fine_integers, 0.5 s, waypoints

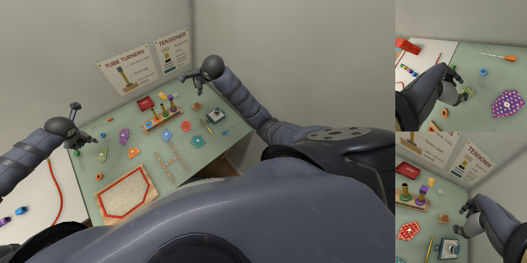R 541 -175 1013, 0 0 -100, 100 0 0, 20, tips 15 23 124, 15 71 126, 6 43 74, -10 40 66, -22 39 59. L 502 388 900, -1 -21 -98, -38 -90 20, 14, tips 15 -26 124, 15 -67 126, 6 -43 74, -10 -40 66, -22 -39 60. Base. Camera 108 -20 1499, 41 -15 -90, -33 -94 0
54074,-17480,101305,22235,22185,-34,1975,1542,2261,12433,1548,7128,12579,612,4343,7442,-960,3992,6572,-2153,3933,5913,50197,38820,90028,28762,-5633,515,1448,1503,-2581,12450,1534,-6717,12562,623,-4341,7435,-1007,-4028,6609,-2165,-3906,5975,0,0,0

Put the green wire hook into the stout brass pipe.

54075,-17485,101305,22236,22186,-33,1979,1556,2221,12435,1542,7137,12573,605,4365,7412,-963,3984,6569,-2135,3932,5886,51514,49680,85687,30713,2552,-1640,1421,1495,-2599,12372,1454,-6781,12515,618,-4334,7438,-1010,-4034,6617,-2141,-3906,5982,2,0,-5
